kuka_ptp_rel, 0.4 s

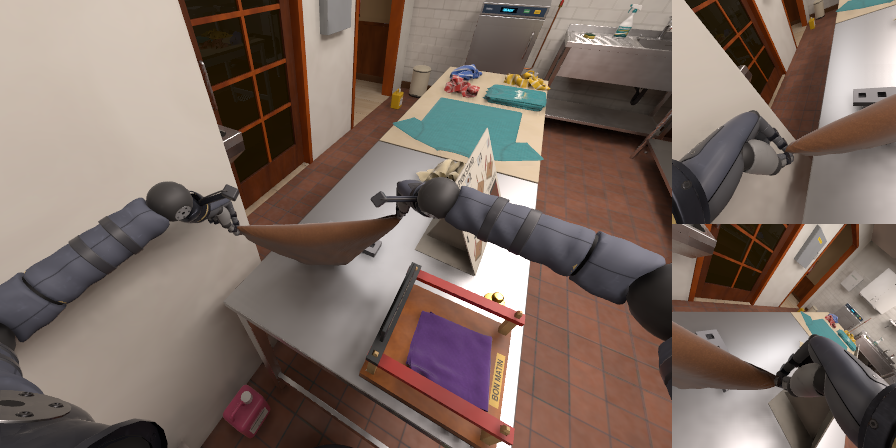R joints 77 22 -88 84 36 -56 62, 672 -15 219, 21 5 -98, 94 25 22, 0, tips 14 41 125, 17 51 126, 6 45 62, -10 43 56, -22 42 51. L joints 18 62 -19 107 45 -65 52, 543 391 185, 8 -20 -98, -93 -36 0, 0, tips 15 -41 125, 16 -54 126, 6 -45 63, -10 -43 56, -22 -42 51. Torso joints 801. Base. Head 14 45. Camera 129 20 695, 69 17 -71, 24 -97 0

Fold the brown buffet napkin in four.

R: PTP_REL {A1 -2.47, A2 0.64, A3 -1.68, A4 5.65, A5 -4.52, A6 -3.38, A7 5.97}
L: PTP_REL {A1 -11.61, A2 4.33, A3 2.77, A4 2.54, A5 -1.83, A6 8.26, A7 3.75}
L: GRIP(0.1)
SET_torso({t1 1.2})
